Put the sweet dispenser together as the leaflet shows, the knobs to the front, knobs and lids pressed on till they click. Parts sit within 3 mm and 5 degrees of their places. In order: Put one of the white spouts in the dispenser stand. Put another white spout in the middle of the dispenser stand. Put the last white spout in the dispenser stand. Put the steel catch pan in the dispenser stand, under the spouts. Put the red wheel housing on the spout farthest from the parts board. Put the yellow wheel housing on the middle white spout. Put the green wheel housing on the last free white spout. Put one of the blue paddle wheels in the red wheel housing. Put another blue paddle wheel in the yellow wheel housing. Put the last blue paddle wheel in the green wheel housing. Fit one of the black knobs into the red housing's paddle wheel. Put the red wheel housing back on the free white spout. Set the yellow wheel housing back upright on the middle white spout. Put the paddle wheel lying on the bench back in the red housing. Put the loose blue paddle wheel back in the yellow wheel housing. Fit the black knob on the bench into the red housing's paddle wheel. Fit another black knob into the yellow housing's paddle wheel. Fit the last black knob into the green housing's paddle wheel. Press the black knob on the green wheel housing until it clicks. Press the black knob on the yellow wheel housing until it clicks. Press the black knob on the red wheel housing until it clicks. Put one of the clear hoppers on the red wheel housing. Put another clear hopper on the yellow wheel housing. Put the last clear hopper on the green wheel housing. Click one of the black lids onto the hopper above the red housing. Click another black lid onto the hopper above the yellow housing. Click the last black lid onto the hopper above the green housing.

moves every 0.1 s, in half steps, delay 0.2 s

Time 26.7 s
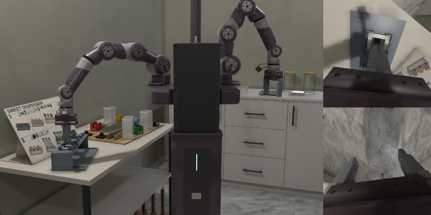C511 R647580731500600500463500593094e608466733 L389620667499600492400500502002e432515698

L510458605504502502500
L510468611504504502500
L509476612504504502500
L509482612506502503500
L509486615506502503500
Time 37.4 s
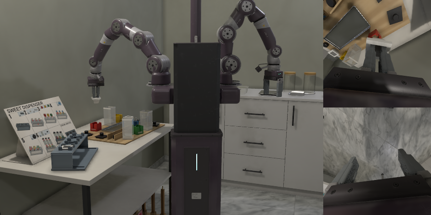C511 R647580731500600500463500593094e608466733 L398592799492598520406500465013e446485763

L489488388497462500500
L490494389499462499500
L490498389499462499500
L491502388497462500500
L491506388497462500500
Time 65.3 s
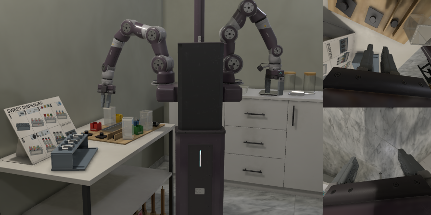C511 R653580745500600500463500593094e613466747 L420604782491598484597504475022e459489775

L547508604512510495500
L546508602512512495500
L547512604509512495500
L546514602509510495500
L547518604507508493500
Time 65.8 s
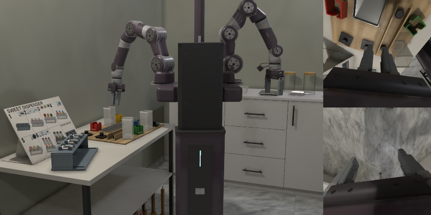C511 R653580745500600500463500593094e613466747 L431606809494599492594503466022e464492787

L546522602507508493500
L543528599506508495500
L542534595507508496500
L542546589507508496500
L535554576504506496500
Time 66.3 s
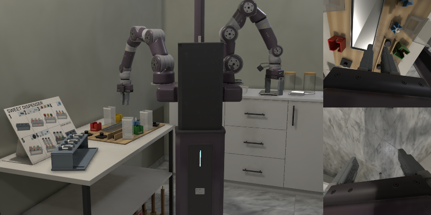C511 R653580745500600500463500593094e613466747 L443612835498600497591501459022e469501802

L525554553504504496500
L513544529
L507526510
hold
L500500500
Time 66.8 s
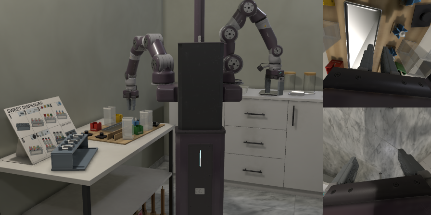C511 R653580745500600500463500593094e613466747 L449624849500600499590499456022e470513811

hold
L500502500
L500516500
L499532499
L499550499
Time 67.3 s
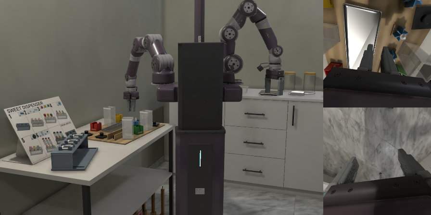C511 R653580745500600500463500593094e613466747 L449625849500600500590500456022e470514811

L499558499
L499556499501500501500
L499548499
L500544497
L500542497
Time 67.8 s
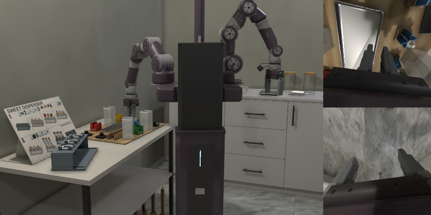C511 R653580745500600500463500593094e613466747 L449639849500600499590500456022e468526814

L500538500
L500530500
L500520500
L500514497
L500506500
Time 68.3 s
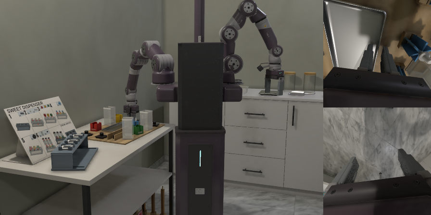C511 R653580745500600500463500593094e613466747 L449649849500600500590500456022e467534815

hold
hold
hold
hold
L501504499500500500479
hold
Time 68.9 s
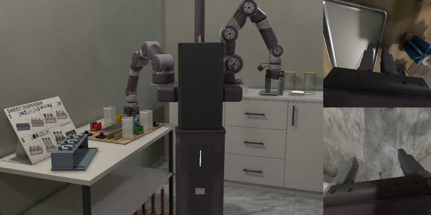C511 R653580745500600500463500593094e613466747 L449650849499600500590501456021e467535815

hold
hold
hold
hold
L500486497
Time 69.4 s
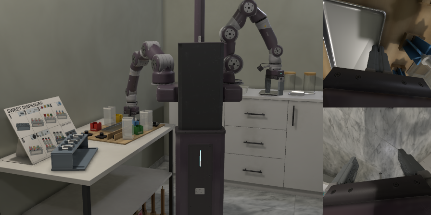C511 R653580745500600500463500593094e613466747 L449650849499600500590501456003e467535815

L500464494
L494438481
L492424459499498501500
L487420436497496500500
L486430426496496501500
L489458447496496501500
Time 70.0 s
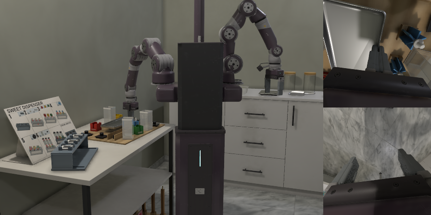C511 R653580745500600500463501593094e613466747 L448637844499600501590501457003e466519810

L497484479497498500500
L500496497
hold
hold
L500496497500500503500
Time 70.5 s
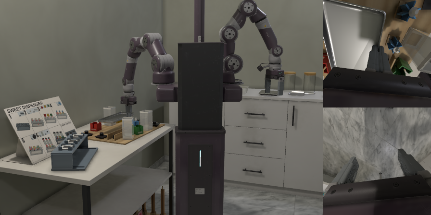C511 R653580745500600500463500593094e613466747 L446630836500600499591500458003e465513806

L495486477500498503500
L488466440499496501500
L481450412497492500500
L480448399494492500500
L481452397494492500500
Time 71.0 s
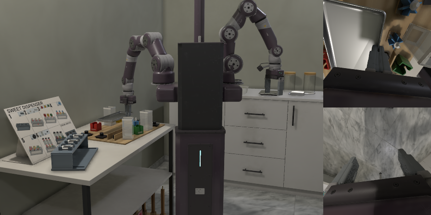C511 R653580745500600500463501593094e613466747 L444626828499600499592500460003e464506799

L480456396496490498500
L480460396496490498500
L480464393496490498500
L478466394494488500500
L480466393494488497500
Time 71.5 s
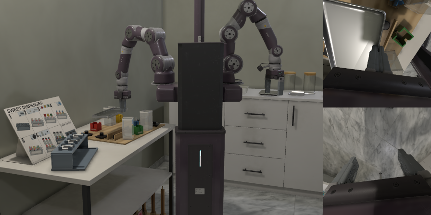C511 R653580745500600500463500593094e613466747 L439615802501600498595498468003e461493782

L480468393494490497500
L480470393496490498500
L480472393496488498500
L480474393496488496500
L480474393496490496500
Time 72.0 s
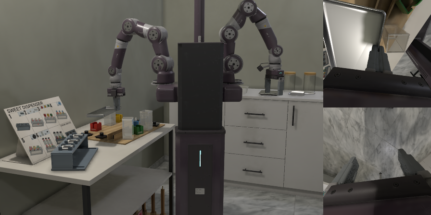C511 R653580745500600500463500593094e613466747 L434607774504600497597495478003e459486764

L481478392496490498500
L480480390496490498500
L481482392497490497500
L480486393499490499500
L480490390499492499500
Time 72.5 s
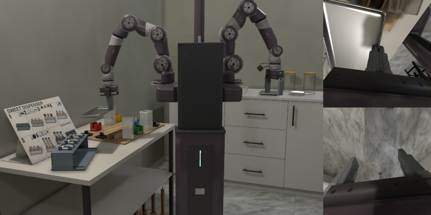C511 R653580744500600500463500593094e613466747 L428602746508600497599492487003e458484747

L481494392497492497500
L483498390497492497500
L483504393497494500500
L484514395497494500500
L492524412497496500500
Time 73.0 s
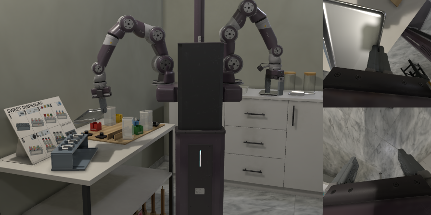C511 R653580744500600500463500593094e613466747 L423601718511599500599489495003e454487731

L501530439497498500500
L510534466497498497500
L519534488497500494500
L524536497497500494500
L525536501497500494500
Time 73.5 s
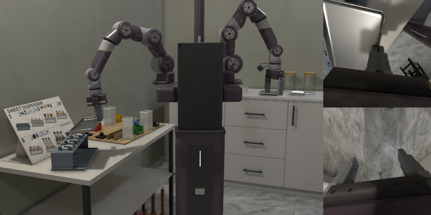C511 R653580744500600500463500593094e613466747 L423609701514599500599486498003e451496721

L525536501499500496500
L521540502
L517540501499500499500
L516540499
L511540500
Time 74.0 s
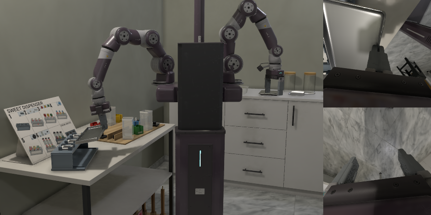C511 R653580744500600500463500593094e613466747 L429620701519598500598482498003e448503719

L503540503
L494540503497500503500
L490542501498500504500
L487540501498500507500
L482538501500500511500
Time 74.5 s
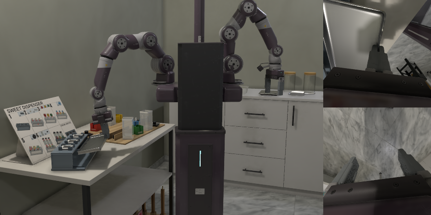C511 R653580744500600500463500593094e613466747 L430631701519598500598481498003e445513717

L474534502498500515500
L472534502498500515500
L472530502499500517500
L469526502499500517500
L466518502498500515500
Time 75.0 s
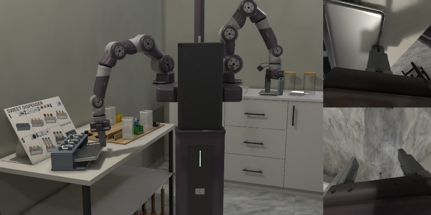C511 R653580744500600500463500593094e613466747 L424642701509600500600491498003e442521715

L462510503498500513500
L459504503
L459502503
L469500502
hold
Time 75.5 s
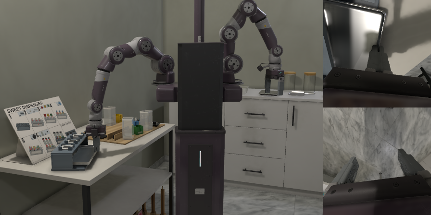C511 R653580744500600500463500593094e613466747 L414647701500600500600500498003e439526716

hold
hold
hold
hold
L503496503
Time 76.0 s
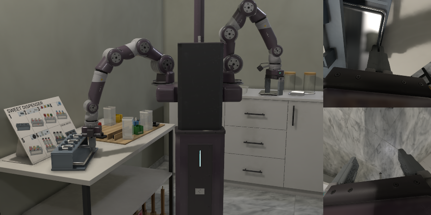C511 R653580744500600500463500593094e613466747 L411647701500600500600500498003e439527717

hold
hold
hold
L498502504
L497504508500502503500
L497506508
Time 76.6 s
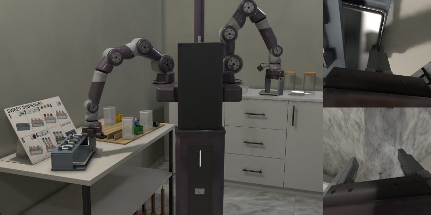C511 R653580744500600500463500593094e613466747 L411647702500600500600500498003e439527717

L498506507
L500504506
hold
L500500497
L499498493
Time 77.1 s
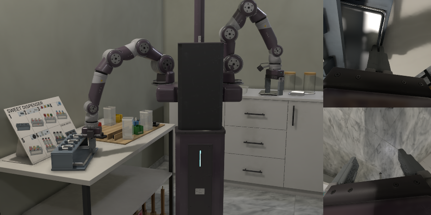C511 R653580744500600500463500593094e613466747 L411649703499600501600501497003e438528717

L497498491
L496498490
L496498490
L496498490497500503500
L496498496
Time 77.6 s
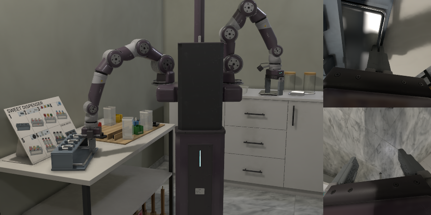C511 R653580745500600500463500593094e613466747 L411649703500600501600500497003e438529717

L496498498
hold
hold
hold
L500498500499500501516
L501496501500500500500
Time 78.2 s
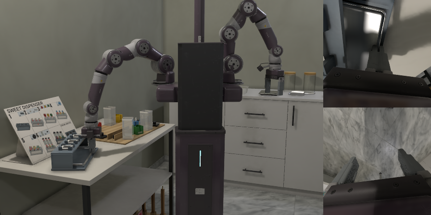C511 R653580744500600500463500593094e613466747 L410649703499600500600501497003e438529717

L503482503
L500462503
L503442503
L503428503
L503420503
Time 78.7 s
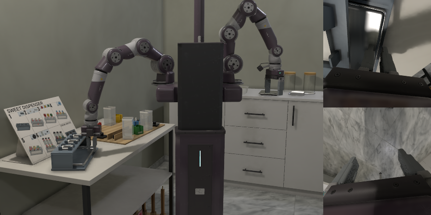C511 R653580744500600500463500593094e613466747 L410644703499600501600501497019e439522718

L500414503
L501410510
L499410523500502500540
L495422551499512501540
L490438577497524506540
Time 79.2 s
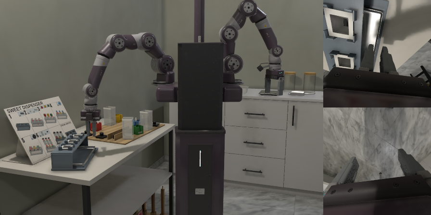C511 R653580744500600500463500593094e613466747 L410622704499600500600501497019e445503722

L487454594496532507514
L487468597496536507500
L487480591496536507500
L487486586495536510500
L488490582495536510500
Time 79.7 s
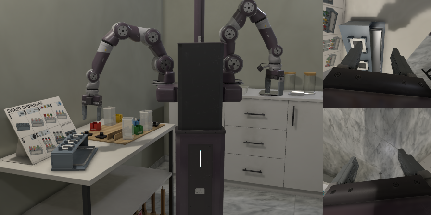C511 R653580744500600500463500593094e613466747 L407609724492600497596506472068e448492738

L489492579495536510500
L489496576497536508500
L489498573497538508500
L489498573495536510500
L490500572495536510500
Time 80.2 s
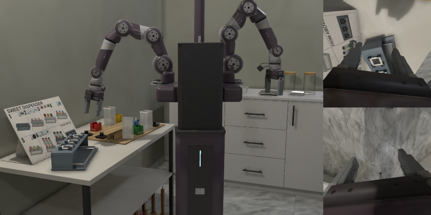C511 R653580744500600500463500593094e613466747 L404607745483598496581512443068e450491749

L490502572495536510500
L490502569495538510500
L490504569495536510500
L490504569495536510500
L492506568495536510500
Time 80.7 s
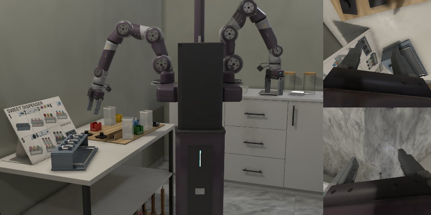C511 R653580745500600500463500593094e613466747 L400607763474596498556514419068e452492759

L492506568495536510500
L490506569495536510500
L490508569495536510500
L492512570495536510500
L492512570495536510500
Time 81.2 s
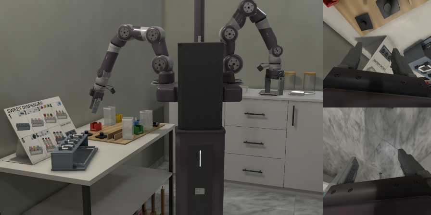C511 R653580745500600500463500593094e613466747 L398609780466594503526513404068e454497767

L490514572495536510500
L490516575495536510500
L492520576495536510500
L490522577495536510500
L489530582495536510500
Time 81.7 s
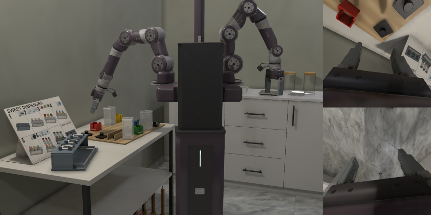C511 R653580745500600500463500593094e613466747 L395613800460591511492509401068e455506775

L488538584495536510500
L490550580495534510500
L490560575495530510500
L494558552498520507500
L498544527500510503500
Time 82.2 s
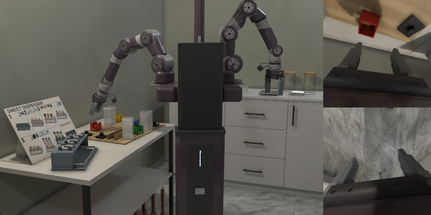C511 R653580745500600500463500593094e613466747 L392624821458589519461502408068e452521786

L500524508501504501500
hold
hold
hold
hold
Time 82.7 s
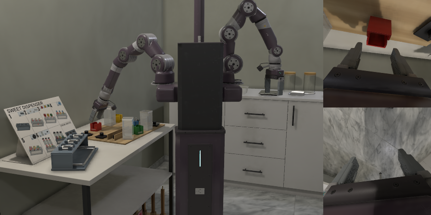C511 R653580745500600500463500593094e613466747 L392632826458588522454500411068e451527787

hold
L499500499
hold
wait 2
L503516503
L503534506
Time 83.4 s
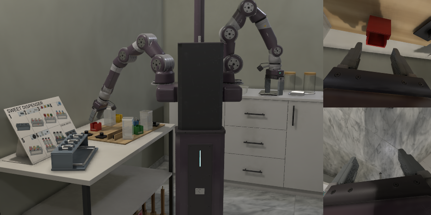C511 R653580745500600500463500593094e613466747 L391633826458588522454500411068e451528787

L503542503
L501538501
L503528500
L501518499
L500506500
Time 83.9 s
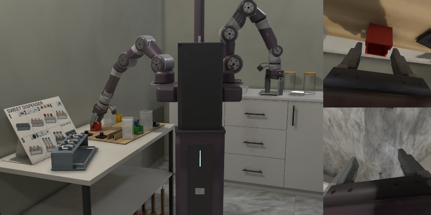C511 R653580745500600500463500593094e613466747 L391642827458588522455500411068e451537788

hold
hold
L500498500500500500475
hold
hold
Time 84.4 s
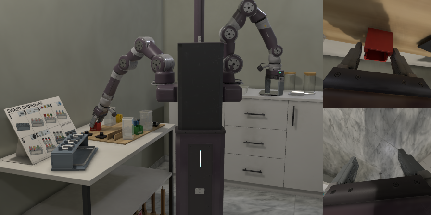C511 R653580745500600500463500593094e613466747 L391643827458588522454500411068e451538788

hold
hold
hold
L501480499
L500460494
L499436479500494500500
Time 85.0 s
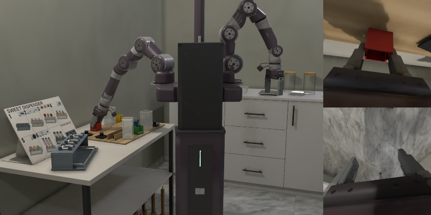C511 R653580745500600500463500593094e613466747 L391642827458588522454500411055e451537788

L499420460500488500500
L498416439500482500500
L497422421499476499500
L498434407499470499500
L497444399499468499500
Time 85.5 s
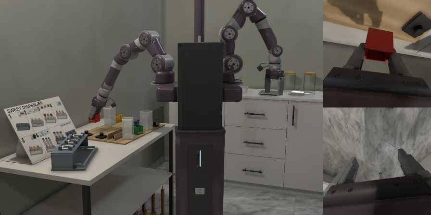C511 R653580745500600500463500593094e613466747 L391623815455588517465501406055e455519780

Re500502500 L495452395499464499500e517456454
L497456391499462499500e519462455
Re500502500 L498464392497460500500e519470458
L495468392499460501500
L497472397500460500500
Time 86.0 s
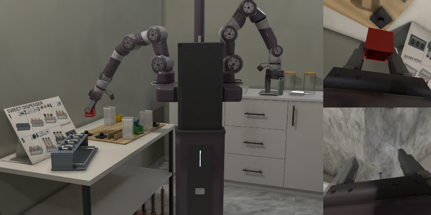C511 R653580745500600500463500593094e613466747 L390610788452588502496501400055e460508768

L498474395499460499500
L498476401497460500500
L499480402497460500500
L499482402499460499500
L498484404500460500500
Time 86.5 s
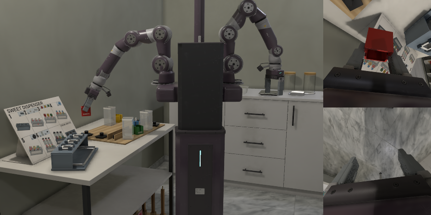C511 R653580744500600500463500593094e613466747 L389604762454588486531501405055e463504759

L499484402499458501500
L499486402497460500500
L501488404499460499500
L501490404500460500500
L501490401499460501500
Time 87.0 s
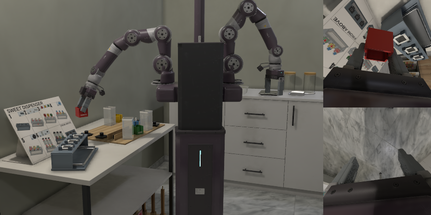C511 R653580744500600500463500593094e613466747 L388601736463588471562500422055e461503752

L501492401497460500500
L501494401497460500500
L501496398499460501500
L501498395499460501500
L501500390499460501500
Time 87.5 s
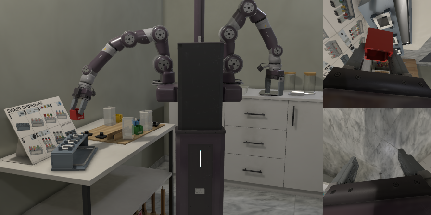C511 R653580744500600500463500593094e613466747 L388600710475588460586500448055e456506743

L501506390499462501500
L503508388497464500500
L501514390497466500500
L501522392499468501500
L502534400499472501500
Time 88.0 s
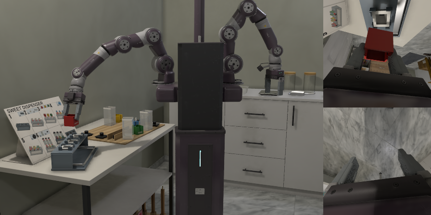C511 R653580744500600500463500593094e613466747 L388602681491588453598499480055e448514730

L502542411499478501500
L501546439499486501500
L501542466499492501500
L502524487
L503508497
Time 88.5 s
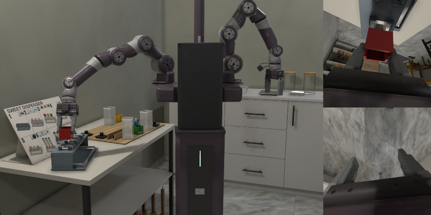C511 R653580744500600500463500593094e613466747 L388613662499588453600499497055e442528718

L501498501499500501500
hold
hold
hold
hold
hold
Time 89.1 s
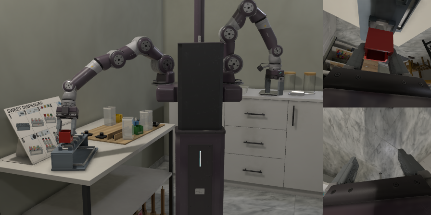C511 R653580744500600500463500593094e613466747 L388615661499588452600500497055e442530718

L503496503
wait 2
L503498503
hold
L501504501
L501516501497500500500
L503522500
L504522502
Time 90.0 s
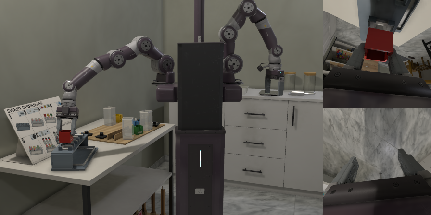C511 R653580744500600500463500593094e613466747 L388615661499588452600500498055e441531718

L501516501
L501514501
L500510503
hold
L503500503
